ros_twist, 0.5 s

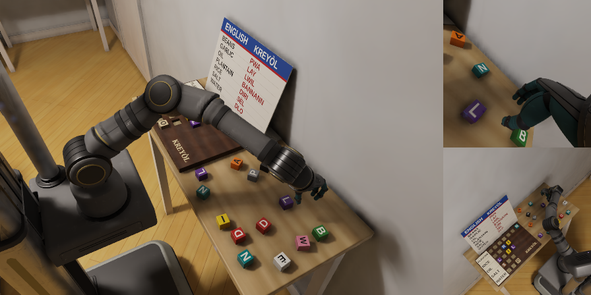R 543 -288 76, 0 0 -100, 100 -5 0, 37, tips 13 14 105, 18 64 106, 3 63 105. Base. Camera 102 -632 755, 34 64 -69, 88 -47 0

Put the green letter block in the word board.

twist: {linear: {x: -0.004, y: -0.120, z: -0.058}, angular: {x: 0.00, y: 0.00, z: -0.01}}
gripper: {position: 0.037}
thumb: {thumb_x: 0.000, thumb_y: 0.000, thumb_z: 0.000}
index: {index_x: 0.000, index_y: 0.000, index_z: 0.000}
middle: {middle_x: 0.000, middle_y: 0.000, middle_z: 0.000}
cmd_vel: {linear: {x: 0.000, y: 0.000}, angular: {z: 0.000}}
